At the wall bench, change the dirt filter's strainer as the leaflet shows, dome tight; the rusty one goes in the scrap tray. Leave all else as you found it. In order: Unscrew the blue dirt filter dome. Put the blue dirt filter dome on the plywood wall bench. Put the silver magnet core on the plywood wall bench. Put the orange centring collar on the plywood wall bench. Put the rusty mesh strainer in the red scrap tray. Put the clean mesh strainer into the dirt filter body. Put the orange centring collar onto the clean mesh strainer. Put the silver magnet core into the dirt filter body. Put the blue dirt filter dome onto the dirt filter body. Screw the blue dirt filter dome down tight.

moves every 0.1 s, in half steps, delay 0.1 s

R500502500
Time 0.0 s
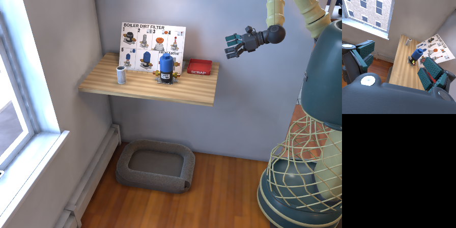C537 R570656596409537518518495598112e646578687

B500500503
B500500511
B500500522
R498504494 B500500533
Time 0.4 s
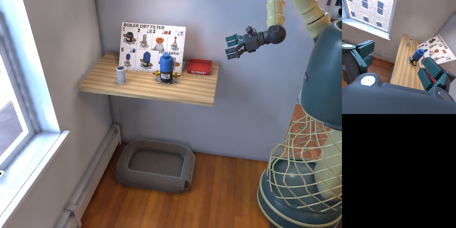C537 R570656591408537515514495599112e643578685

B500500543
R501502496 B500500553
B500500561
R501502496 B500500567
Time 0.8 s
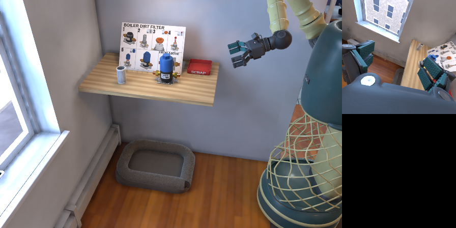C537 R572656567407538501499495600112e630578669

B500501572
R513498480 B500501577
B500501578
B499502579
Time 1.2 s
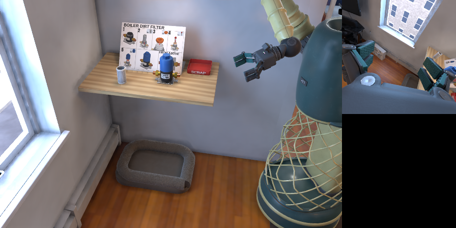C537 R581657530411539477474497596112e618576637

B499502578
B500502576
R500500494 B500502571
B500502564
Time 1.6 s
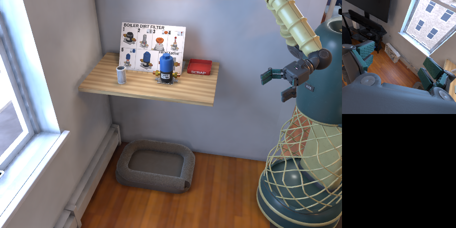C537 R604656497416537460455494589112e614575607

B500502556
B500502547
R503502486 B500502538
B498503531
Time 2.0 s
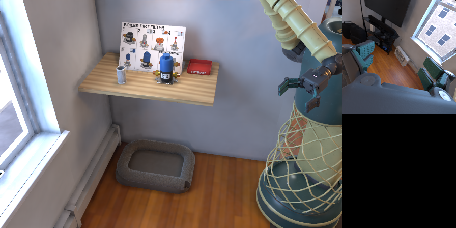C537 R619656478423537448442495581112e612576590

B497503520
B498503510
R474506508 B503503504
B509503499
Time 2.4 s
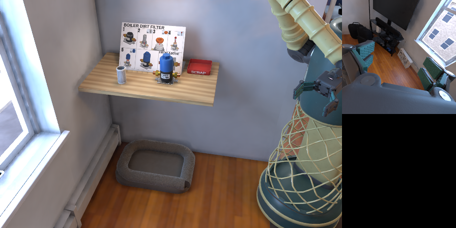C537 R625655475425537445439495579112e609577588

B514503491
B519502487
B524502486
B528502485
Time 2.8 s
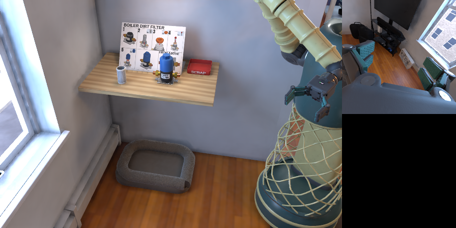C537 R611657470427538443437497578112e604577581

B532501482
B536501480
B541500481
B546499482
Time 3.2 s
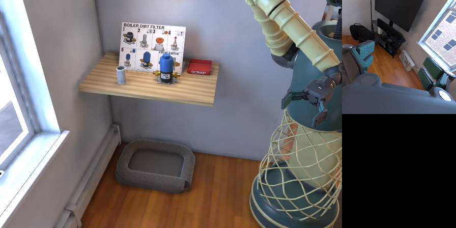C537 R606657456426537444438494578112e596575567

B550499483
B554498486
B558498487
B561497490
